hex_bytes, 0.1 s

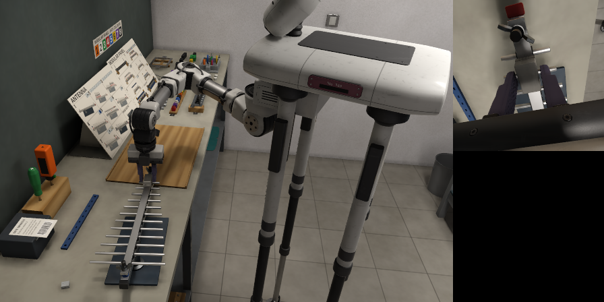R -235 783 1061, -1 100 -1, 100 1 2, 32. Base. Camera 917, 2 53 85, 100 -4 0

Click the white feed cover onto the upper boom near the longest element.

7FF7FF7E2800800800A26800800800
